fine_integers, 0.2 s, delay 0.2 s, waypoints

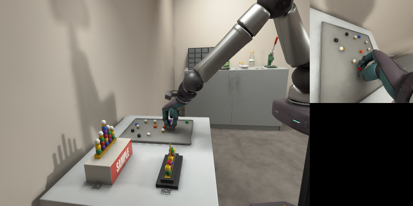R 597 -68 30, 0 -1 -100, 60 -80 0, 7, tips 14 35 124, 24 56 126, 6 57 125, -10 40 62, -21 40 56. Base. Camera 691 768 365, -3 -96 -26, -100 5 -5
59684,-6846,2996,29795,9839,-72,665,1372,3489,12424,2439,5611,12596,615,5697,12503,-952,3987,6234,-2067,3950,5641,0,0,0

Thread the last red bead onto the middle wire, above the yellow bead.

60319,-1913,10539,28935,12233,3,0,1585,4393,12124,2239,4939,12321,602,5358,12348,-952,3987,5934,-2067,3957,5316,43,-4,2
